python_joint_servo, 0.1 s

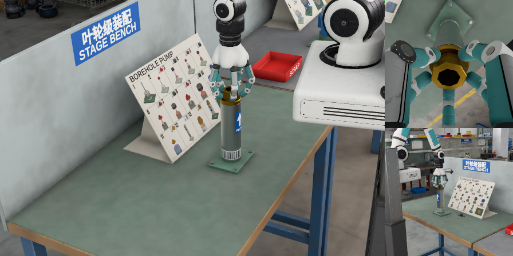R joints 17 17 139 1 24 -169, 387 -97 236, 1 0 -100, -87 48 0, 48, tips 0 -31 147, 31 -10 146, 19 27 146, -19 26 147, -31 -10 146. Torso joints 867. Base. Camera 14 1334 951, 28 -82 -49, -95 -30 -5
arm.servo_j([0.294, 0.290, 2.432, 0.015, 0.415, -2.944])
arm.gripper.move(0.048)
arm.move_thumb(0.000, -0.031, 0.147)
arm.move_index(0.031, -0.010, 0.146)
arm.move_middle(0.019, 0.027, 0.146)
arm.move_ring(-0.019, 0.026, 0.147)
arm.move_little(-0.031, -0.010, 0.146)
torso.move(0.867)
base.move(0.000, 0.000, 0.000)

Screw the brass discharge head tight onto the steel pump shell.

arm.servo_j([0.295, 0.292, 2.432, 0.015, 0.413, -2.944])
arm.gripper.move(0.040)
arm.move_thumb(0.000, -0.026, 0.147)
arm.move_index(0.027, -0.009, 0.146)
arm.move_middle(0.017, 0.023, 0.146)
arm.move_ring(-0.016, 0.022, 0.147)
arm.move_little(-0.027, -0.008, 0.146)
